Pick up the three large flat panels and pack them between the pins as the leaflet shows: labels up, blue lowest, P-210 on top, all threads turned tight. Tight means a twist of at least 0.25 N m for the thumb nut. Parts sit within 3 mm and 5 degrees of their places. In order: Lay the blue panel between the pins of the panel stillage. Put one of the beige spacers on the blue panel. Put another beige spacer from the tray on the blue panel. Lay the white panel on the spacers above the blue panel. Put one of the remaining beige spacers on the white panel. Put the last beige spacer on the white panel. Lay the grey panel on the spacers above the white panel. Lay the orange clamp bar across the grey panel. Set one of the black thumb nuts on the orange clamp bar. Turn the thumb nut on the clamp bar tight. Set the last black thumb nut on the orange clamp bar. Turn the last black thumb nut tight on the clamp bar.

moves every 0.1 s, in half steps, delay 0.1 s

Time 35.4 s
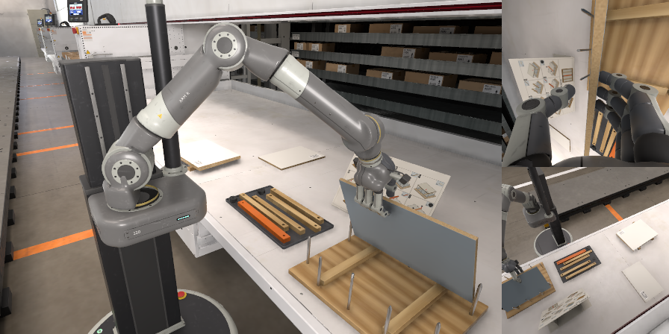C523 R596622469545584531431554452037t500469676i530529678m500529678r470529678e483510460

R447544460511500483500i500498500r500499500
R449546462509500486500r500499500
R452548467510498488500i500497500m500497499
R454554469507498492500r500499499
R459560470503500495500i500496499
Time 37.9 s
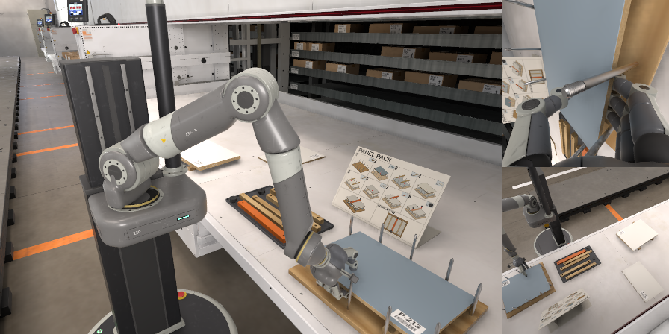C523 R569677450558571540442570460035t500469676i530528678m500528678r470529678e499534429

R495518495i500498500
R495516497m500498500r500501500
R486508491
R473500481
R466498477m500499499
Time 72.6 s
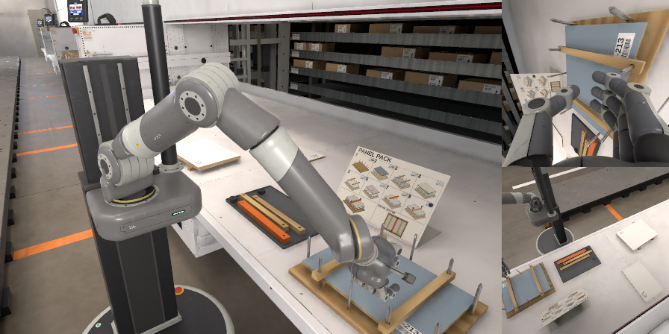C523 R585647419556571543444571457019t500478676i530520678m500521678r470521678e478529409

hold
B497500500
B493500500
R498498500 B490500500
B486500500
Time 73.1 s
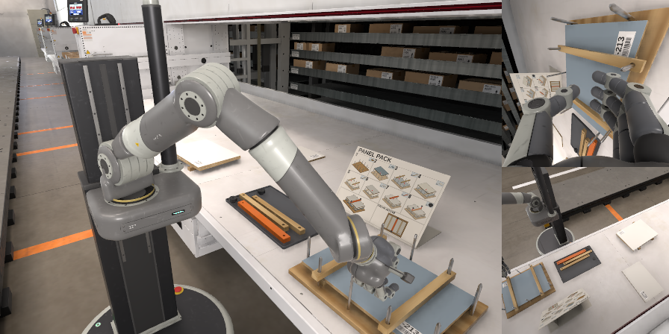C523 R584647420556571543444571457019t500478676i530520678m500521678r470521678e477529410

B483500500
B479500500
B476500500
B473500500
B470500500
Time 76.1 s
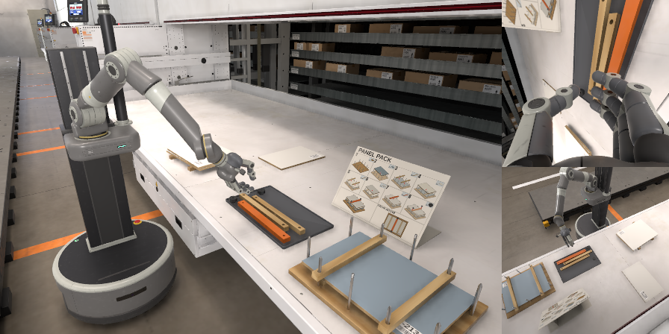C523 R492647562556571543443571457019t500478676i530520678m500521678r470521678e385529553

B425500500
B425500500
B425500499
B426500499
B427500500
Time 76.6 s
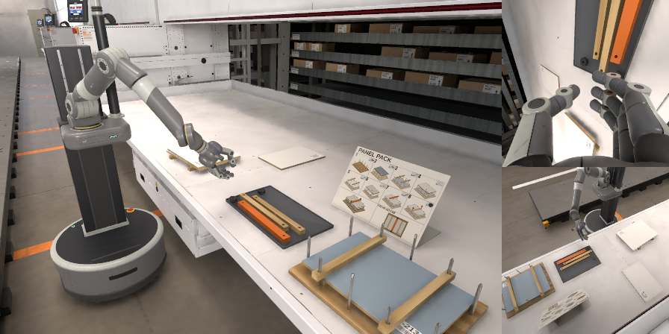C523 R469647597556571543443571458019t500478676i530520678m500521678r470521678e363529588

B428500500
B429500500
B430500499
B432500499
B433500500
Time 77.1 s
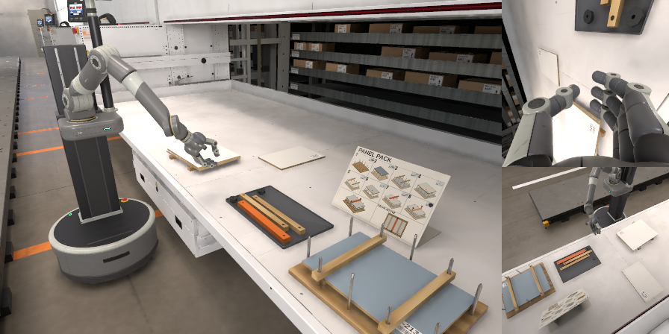C523 R448647630556571543443571458019t500478676i530520678m500521678r470521678e342529621

B434500500
B436500500
B439500499
B441500499
B444500500
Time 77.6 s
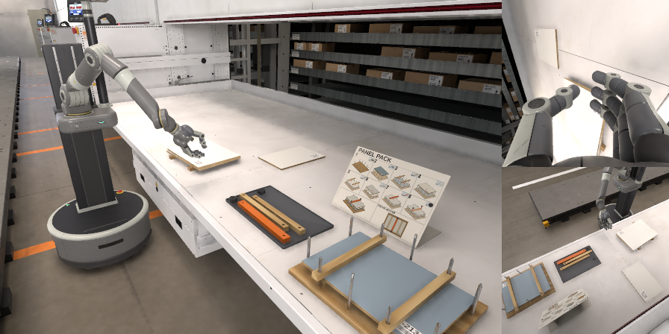C523 R429647660556571543443571458019t500478676i530520678m500521678r470521678e322529651

B446500500
B448500500
B450500500
B453500500
B456500499
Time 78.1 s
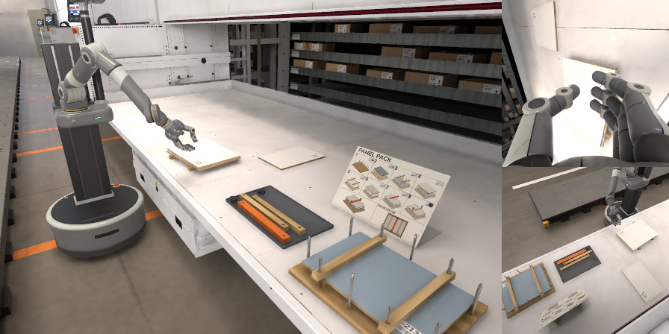C523 R413647685556571543443571458019t500478676i530520678m500521678r470521678e307529676

B459500499
B462500500
B465500500
B468500500
B472500500
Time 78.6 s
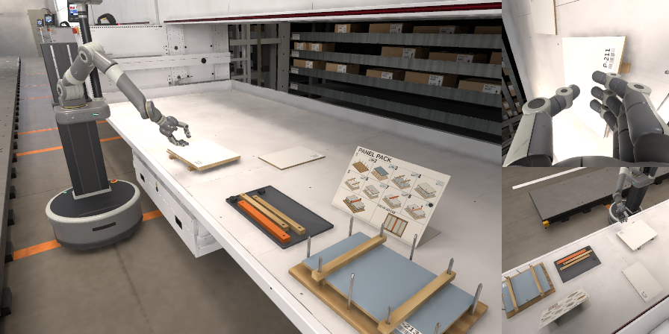C523 R401647704556571543443571458019t500478676i530520678m500521678r470521678e295529695

B475500500
B478500500
B481500500
B485500500
B489500500
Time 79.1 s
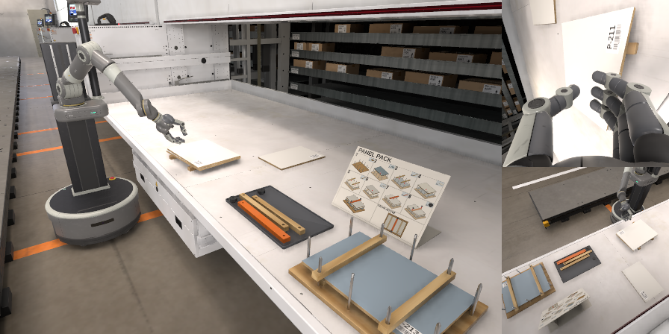C523 R394647715556571543443571458019t500478676i530520678m500521678r470521678e288529706

B492500500
B495500500
hold
hold
R494542509
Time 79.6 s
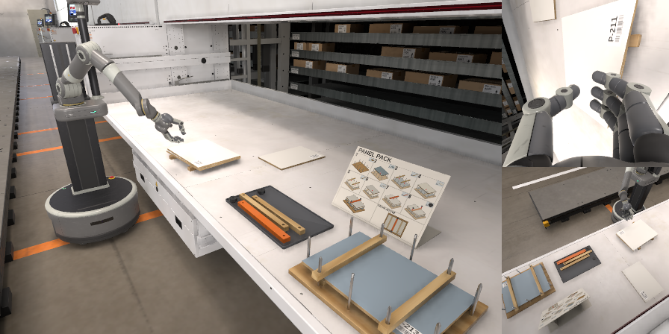C523 R392647718556571543443571458019t500478676i530520678m500521678r470521678e285529710

R490582519
R488600521
R486596519
R484596520500498498500
R488590519
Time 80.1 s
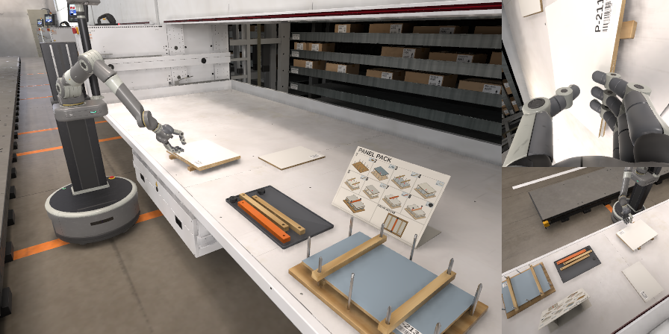C523 R390666722556571543443571458019t500478676i530520678m500521678r470521678e289541703

R492554510
R495516505
R498500500
hold
R500502500
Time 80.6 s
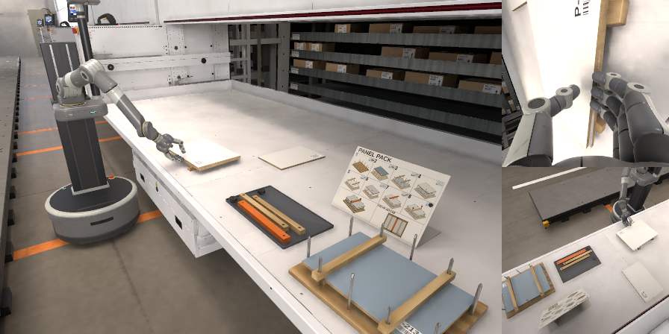C523 R388679725556570543444571457019t500478676i530520678m500521678r470521678e290551699

R500516500
R500532500498502502500
R500536500
R500540502500500500500i500505502
R503546503i500509504m500509504r500509505
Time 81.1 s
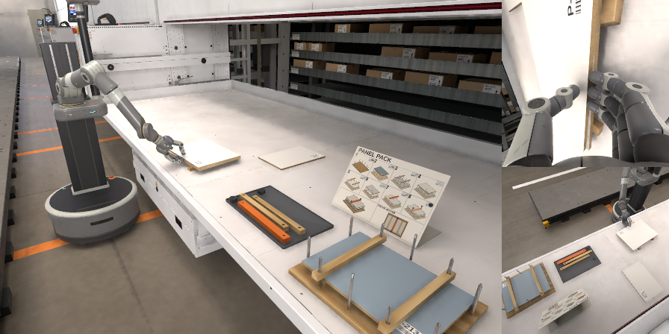C523 R387682725556571543443570457012t500478676i530513675m500514675r470513674e291554698

R503550503i500513506m500513506r500513506
R488546492i500517507m500517507r500517507
R469542478i500522508m500521508r500521508
R454534469i500510503m500515505r500521508
R449524464t500514497i500499499m500501500r500502501
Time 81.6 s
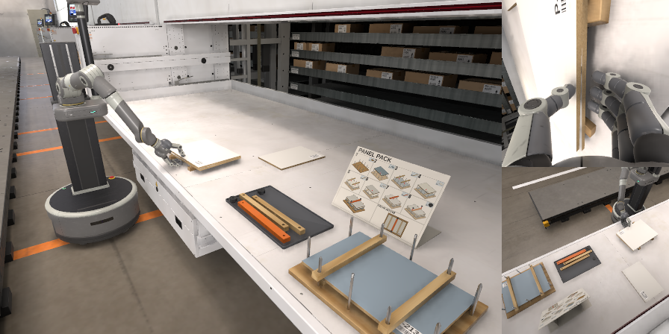C523 R384686722557570544444572458033t500465678i530523679m500522678r470520678e288558694

R444522459t500519496m500499500r500498500
R446518458t500514495i500507499m500507499r500506499
R463508471t500512495i500512500m500511500r500512499
R485496487t500513494i500513500m500513499r500513499
R500488500t500511495i500511500m500511500r500511500
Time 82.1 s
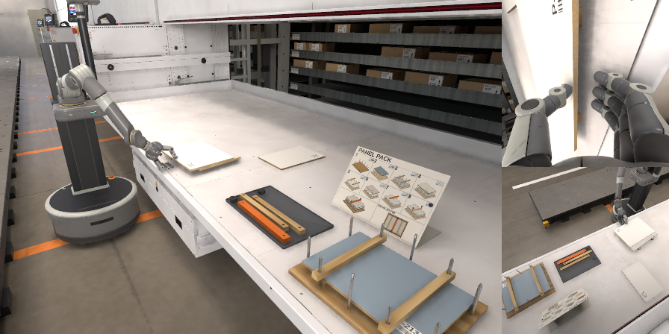C523 R374686714557570543444572458036t500465677i530525677m500525678r470525678e281555688

R503482503i500508500m500508500r500509500
R503484505t500503499i500502501m500502501r500502501
Rt500495502i500497500m500497500r500497500
Rt500493503i500495500m500495500r500495500
Rt500493503
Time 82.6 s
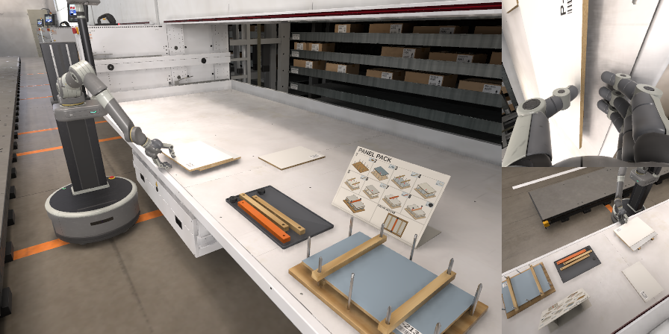C523 R374683715556571543443571457037t500474673i530535678m500535678r470535678e281552690

R502500502t500498501i500497500m500497500r500497500
R514502509t500501500i500499500m500499500r500499500
R527504521t500506499i500498500m500498500r500498500
R532504526t500501500i500499500m500499500r500499500
R533502528t500504500i500497500m500497500r500497500
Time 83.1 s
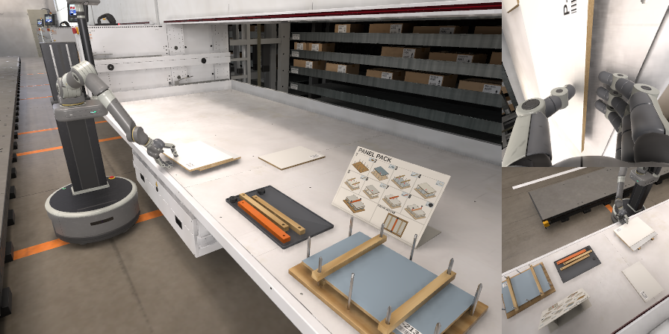C523 R377684717556571543443571457036t500471675i530531678m500530678r470531678e283552691

R534500525t500497501i500498500m500499500r500499500
R532500524i500499500
R519500514
hold
R500498500
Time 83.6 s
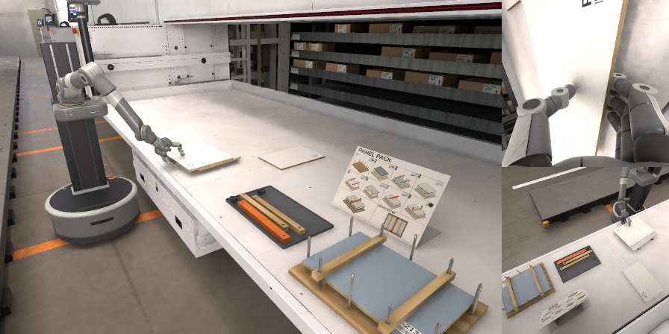C523 R385684723556571543443570457035t500470676i530528678m500528678r470529678e289554696

Rt500504500i500497500m500497500r500497500
Rt500505500i500496500m500496500r500496500
Rt500505500i500496500m500496500r500496500
Rt500505500i500501500m500501500r500501500
Rt500505500
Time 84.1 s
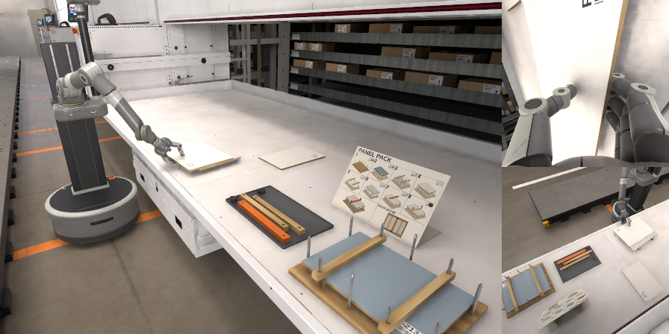C523 R385684723556571543443571457029t500473676i530526678m500526678r470526678e289554696

Rt500505500
Rt500505500
Rt500505500
Rt500503499i500499500m500498500r500499500
Rt500510496i500494499m500494499r500494499
Rt500517492i500490497m500490497r500490497
Rt500519491i500489497m500489497r500489497
R500498500t500518492i500490497m500489497r500490497
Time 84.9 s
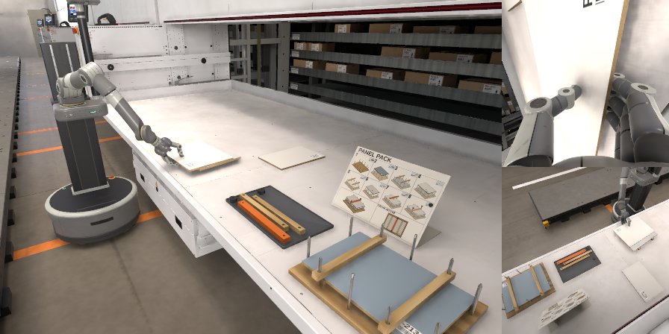C523 R385684723556571543444571457020t500482675i530525677m500526677r470526677e289554696

R500488500498500500500
R500476500i500491498m500491498r500491498
R500464500
R500458502t500514494m500491498r500491498
R503452503
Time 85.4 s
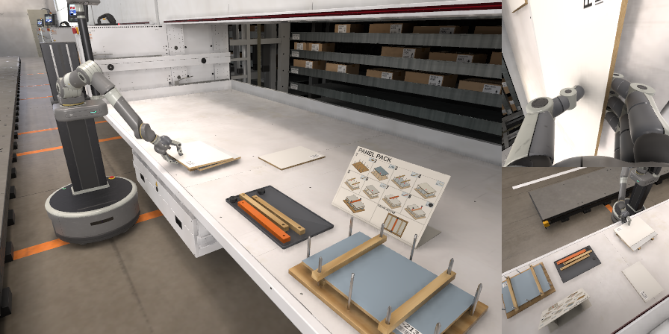C523 R385680723557570543444571458014t500487673i530524677m500524677r470524677e287551696

R503448503t500512495i500489497m500489497r500489497
R505448505i500489497
R505448505t500512495i500489497m500489497
R507450505
R508448507500500500500
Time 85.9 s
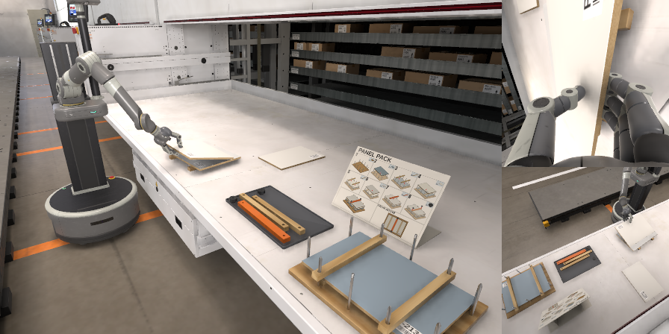C523 R387667724557571543444571457009t500488673i530521677m500521677r470521677e287540701

R510450508t500513494r500491497
R510448508
R510450508502500498500i500491497m500491497
R509452506
R505470503t500513495i500491497m500491497r500491498
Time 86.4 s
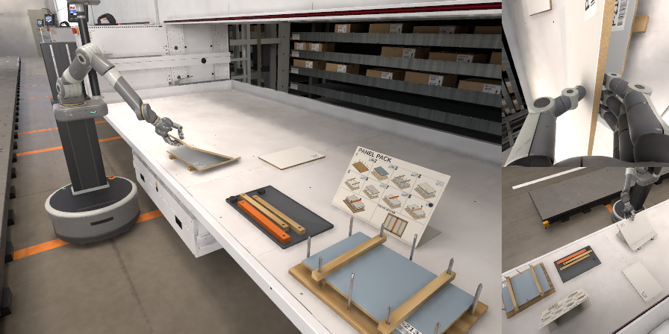C523 R390653727557570543444571458007t500489673i530520677m500520677r470520677e285531707

hold
Ri500491497m500491497
Rr500491497
Rm500490497
Ri500490497
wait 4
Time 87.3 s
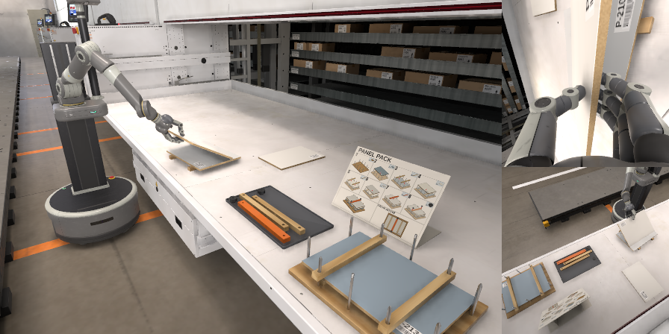C523 R390650727557570543445572458007t500489674i530520677m500520677r470520677e285529709

R500496502
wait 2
R498498500
R506484507498500502500
R520460516497500507500
R532440526494500509500
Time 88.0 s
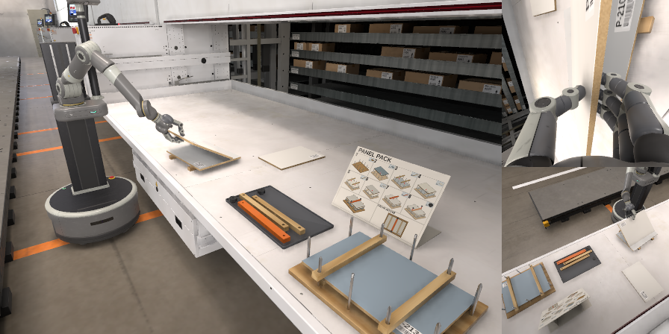C523 R391649727557570543444571458007t500490674i530520677m500520677r470520677e285528710

R539438530492500510500
R544440534490500512500
R549440539489498515500
R554442542487498515500
R556446543485500517500
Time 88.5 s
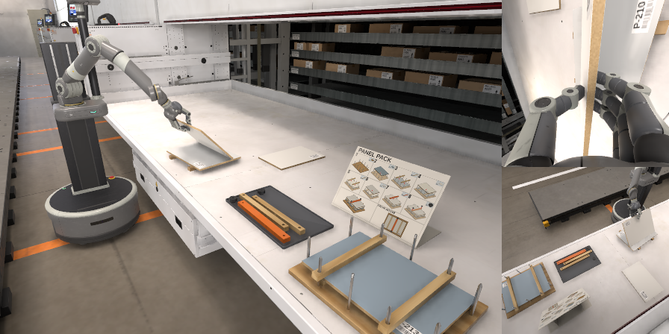C523 R402634736549579538437562452007t500489675i530518677m500519677r470519677e291521731

R559452545486500519500
R561456546484500520500
R559464545483500518500
R553470540485500516500
R544470534488500513500
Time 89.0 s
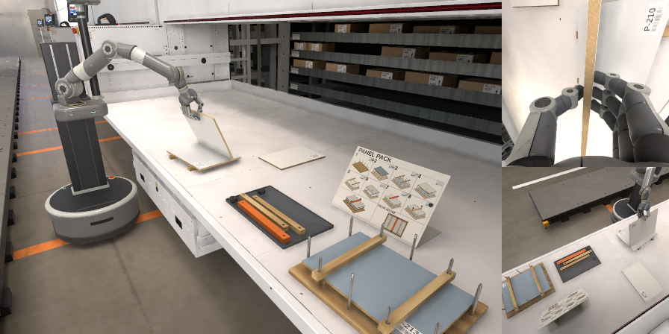C523 R417623748533591526428542445007t500488675i530518677m500518677r470518677e303529751

R529454522492500510500t500517492m500491497r500491497
R515434513495500505500
R504418507
R499416515500502498500
R495418532
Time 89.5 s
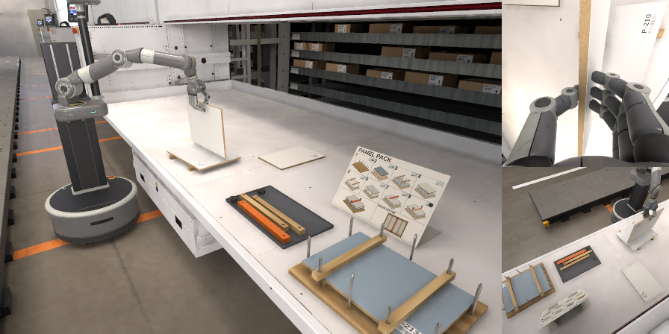C523 R424610754524595519424531442008t500487676i530518676m500518677r470518677e309541756

R490422551500502500500
R487424562500502500500
R487428564500502500500
R487430564500504500500
R488436558
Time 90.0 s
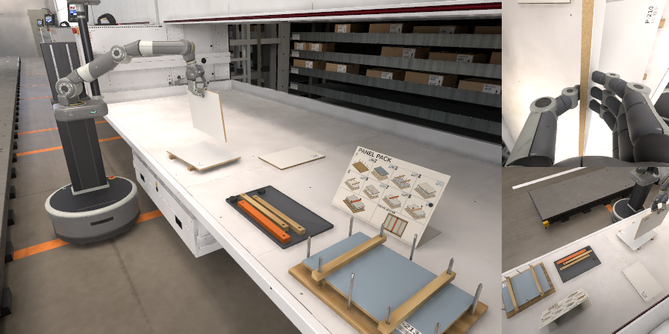C523 R422591767525595518423530444007t500487676i530518677m500518677r470518677e307535763

R491458535
R494482509
R497494497502500500500t500519491i500490497m500490497
hold
R498492500
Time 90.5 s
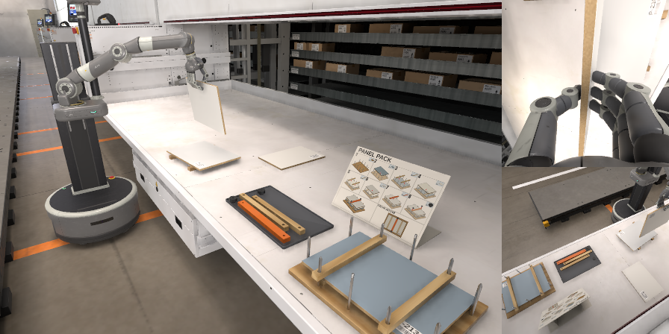C523 R421584775525595518422530445007t500488676i530518677m500518677r470518677e306534766

B502500500
B505500500
B508500500
B512500500
B516500500
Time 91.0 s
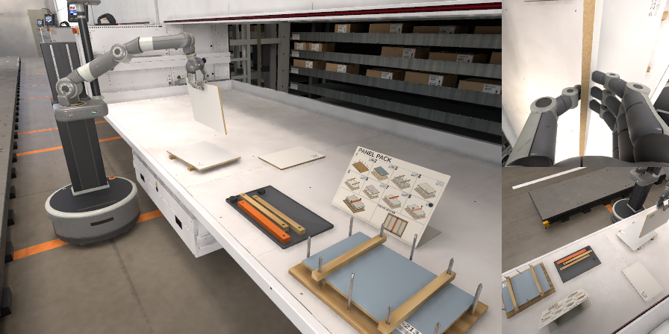C523 R422584774525595518422530445007t500488676i530518677m500518677r470518677e307534765

B519500500
B523500500
B526500500
B529500500
B532500500
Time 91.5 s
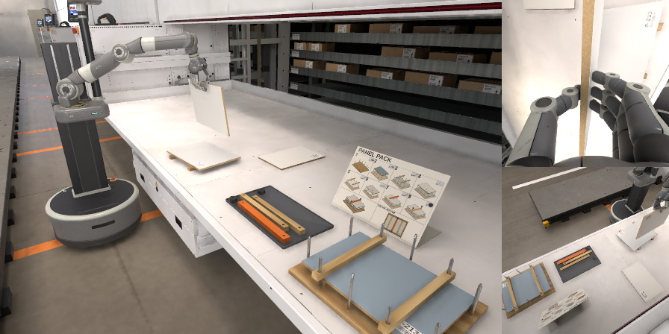C523 R428584764525595518422530445007t500488676i530518677m500518677r470518677e313534755

B535500500
B538500500
B542500500
B545500501
B547500501
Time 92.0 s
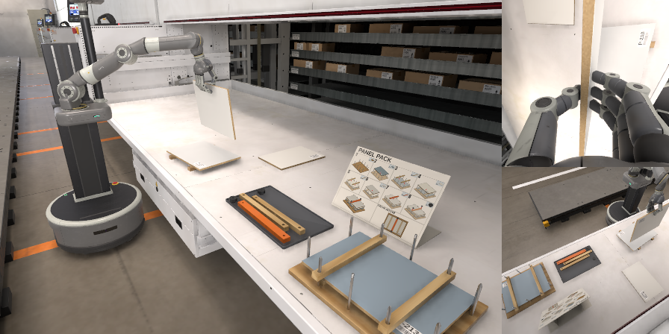C523 R438584747525595518422530445007t500488676i530518677m500518677r470518677e324534738

B550500500
B553500500
B555500500
B557500500
B559500500
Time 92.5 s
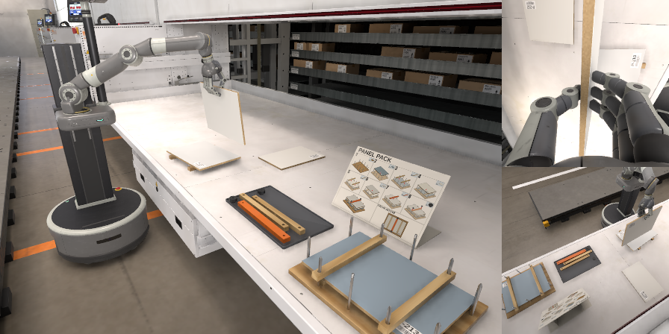C523 R453584724525595518422530445007t500488676i530518677m500518677r470518677e338534714

B561500501
B563500501
B566500500
Rt500519490i500491497r500491498 B567500500
B569500500
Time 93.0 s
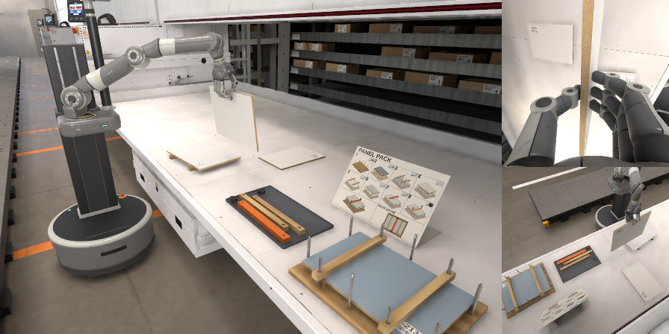C523 R471584695525595518422530445007t500488676i530518677m500518677r470518677e357534686

B570500500
B571500501
B572500501
B573500500
B574500500
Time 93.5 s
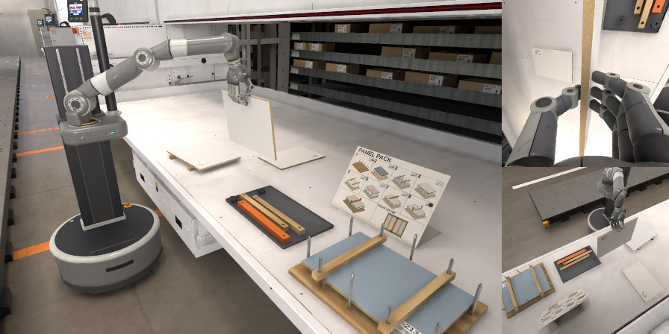C523 R492584663525595518422530445007t500488676i530518677m500518677r470518678e377534653

B575500500
B575500500
B575500500
B575500501
B576500501
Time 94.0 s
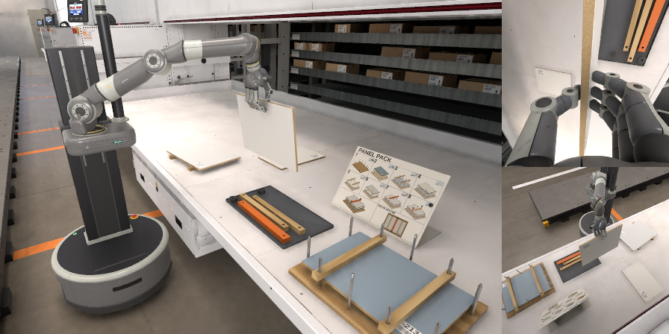C523 R514584627525595518422530445007t500488676i530518677m500518677r470518678e400534618

B576500500
B575500500
B574500500
B574500501
B573500501
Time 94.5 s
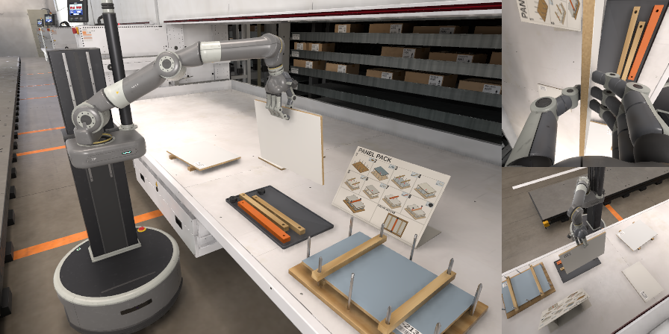C523 R536584593525595518422530445007t500488676i530518677m500518677r470519678e422534583

B572500500
B571500500
Rt500520489 B570500500
B568500500
B566500501
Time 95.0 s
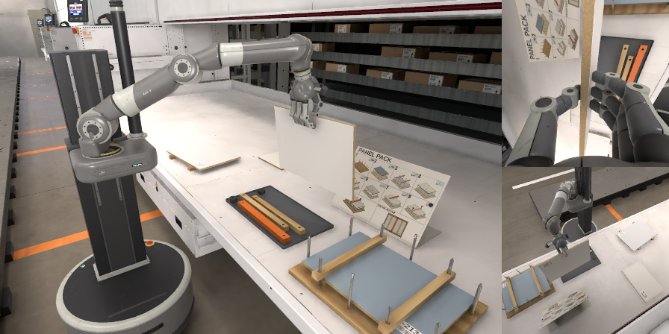C523 R558584559524595518422530445007t500488676i530518677m500518677r470518678e443534550

B565500501
B563500500
B561500500
B559500500
B557500500
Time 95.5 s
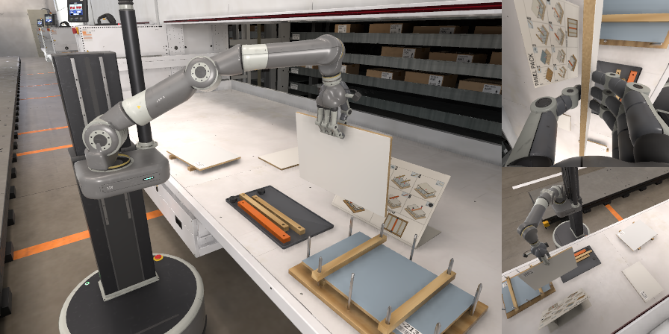C523 R577584530524595518423530445007t500488676i530518677m500518677r470519678e462534520

B554500500
B552500501
B549500501
B546500500
B544500500
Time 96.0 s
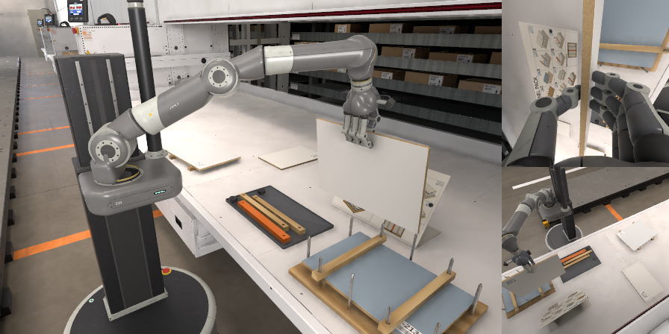C523 R593584505524595518423530444007t500488676i530518677m500518677r470519678e478534495

B541500500
B538500500
B534500500
B531500500
B528500500
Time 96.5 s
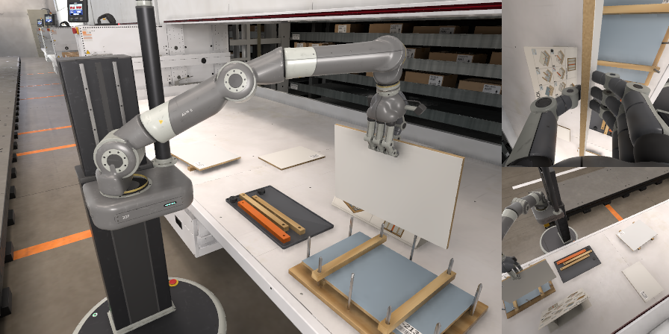C523 R605584487524595518423530444007t500488676i530518677m500518677r470519678e490534477

B525500500
B522500500
B519500500
B515500500
B511500500
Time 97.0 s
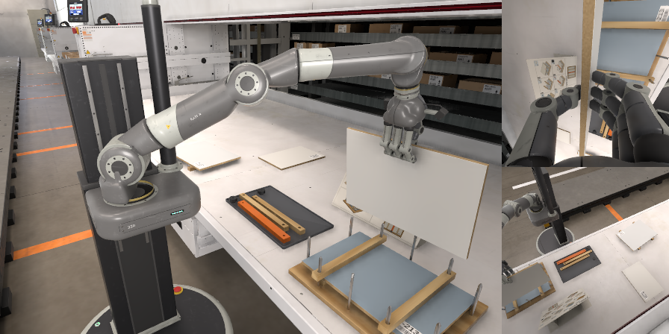C523 R612584475524595518423530444007t500488676i530518677m500518677r470519678e497534465

B508500500
B505500500
hold
hold
R510500488
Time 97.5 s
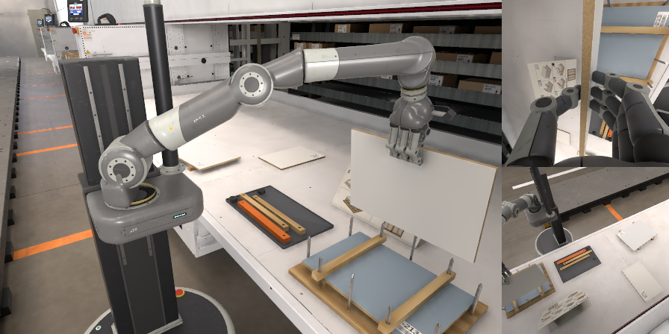C523 R614584472524595518423530444007t500488676i530518677m500518677r470519678e499534462

R523508475502502500500
R525524474
R516542488
R509550502
R508554507t500520489i500492498m500491497r500490496
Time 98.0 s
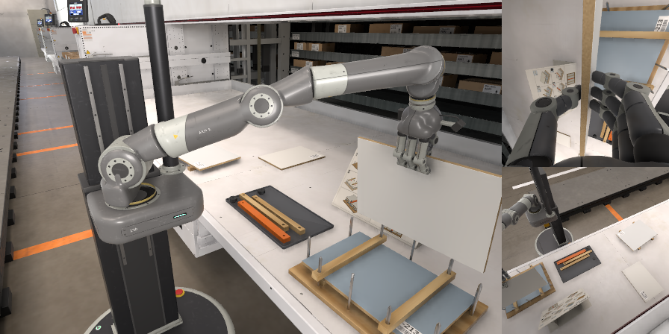C523 R618591468524595518422530445007t500488676i530518677m500518677r470519678e505546458

R508554507
R507546505
R505534503
R502524502
R500512502
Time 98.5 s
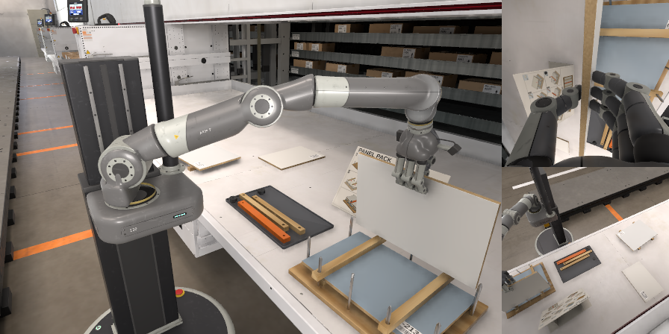C523 R621606470524595518422530445007t500488676i530519678m500519677r470518677e505547460

hold
hold
R498500500500500500500t500516492i500493498m500493498r500493498
Rt500505497i500498499m500498499r500498499
Rt500499500i500501500m500501500r500501500
